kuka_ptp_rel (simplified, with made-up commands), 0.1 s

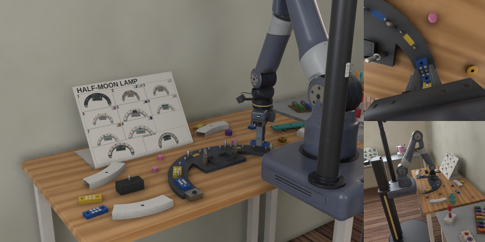R joints 4 38 119 0 23 -39, 364 -22 45, 0 0 -100, 56 -83 0, 25. Torso joints 581. Base. Camera -697 984 612, 80 -51 -32, -55 -84 -1

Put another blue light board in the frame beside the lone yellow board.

PTP_REL {A1 -0.03, A2 0.46, A3 -0.06, A4 0.00, A5 -0.40, A6 0.02}
GRIP(22.2)
